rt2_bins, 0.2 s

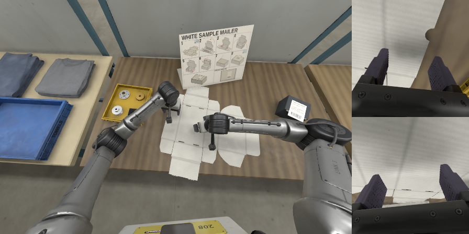R 421 -173 46, 31 5 -95, -16 99 0, 94. L 526 -3 48, -1 -5 -100, 29 96 -5, 70. Base. Head -4 66. Camera 219 -4 644, 41 -3 -91, -7 -100 0

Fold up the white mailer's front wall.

0 128 129 119 128 128 128 1 128 129 122 128 128 128 64 128 128 128 128 128
